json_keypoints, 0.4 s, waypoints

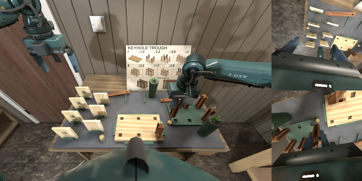R 413 -186 156, 0 -1 -100, 0 100 -1, 24. L 475 295 311, -1 0 -100, 0 -100 0, 110. Base. Head 0 45. Camera 110 0 555, 71 0 -71, 0 -100 0
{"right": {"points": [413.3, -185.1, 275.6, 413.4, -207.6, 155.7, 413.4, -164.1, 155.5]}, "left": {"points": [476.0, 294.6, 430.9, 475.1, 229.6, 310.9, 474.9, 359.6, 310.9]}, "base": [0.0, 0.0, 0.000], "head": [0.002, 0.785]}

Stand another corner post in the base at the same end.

{"right": {"points": [420.3, -115.2, 275.5, 420.0, -125.4, 155.5, 420.0, -105.4, 155.5]}, "left": {"points": [476.1, 294.8, 430.7, 475.3, 229.8, 310.8, 475.1, 359.8, 310.7]}, "base": [-0.2, 0.2, 0.000]}
